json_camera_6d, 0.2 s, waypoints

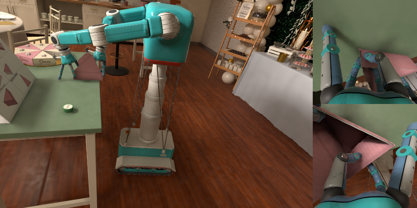R -379 -217 1202, -29 86 42, 76 -6 64, 23, tips 0 -18 123, 95 0 109, 0 18 123, -96 0 109. L -500 -181 1131, 11 82 56, -48 -45 75, 7, tips 0 5 122, 83 0 119, 0 -16 127, -17 0 123. Base. Camera 1346, 15 -84 -52
{"right": {"position": [-0.379, -0.217, 1.202], "rotation": [-0.578, -0.506, 0.640, 0.764, -0.062, 0.642], "gripper": 0.023, "thumb": [0.000, -0.018, 0.123], "index": [0.095, 0.000, 0.109], "middle": [0.000, 0.018, 0.123], "ring": [-0.096, 0.000, 0.109]}, "left": {"position": [-0.500, -0.181, 1.131], "rotation": [-0.870, 0.355, -0.343, -0.480, -0.449, 0.754], "gripper": 0.007, "thumb": [0.000, 0.005, 0.122], "index": [0.083, 0.000, 0.119], "middle": [0.000, -0.016, 0.127], "ring": [-0.017, 0.000, 0.123]}, "base": [0.000, 0.000, 0.000]}

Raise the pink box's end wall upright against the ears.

{"right": {"position": [-0.379, -0.208, 1.208], "rotation": [-0.579, -0.506, 0.640, 0.767, -0.073, 0.637], "gripper": 0.022, "thumb": [0.000, -0.018, 0.123], "index": [0.097, 0.000, 0.108], "middle": [0.000, 0.018, 0.123], "ring": [-0.096, 0.000, 0.108]}, "left": {"position": [-0.500, -0.181, 1.131], "rotation": [-0.870, 0.355, -0.343, -0.480, -0.449, 0.754], "gripper": 0.000, "thumb": [0.000, 0.000, 0.120], "index": [0.085, 0.000, 0.118], "middle": [0.000, -0.008, 0.124], "ring": [-0.017, 0.000, 0.123]}, "base": [0.000, 0.000, 0.000]}
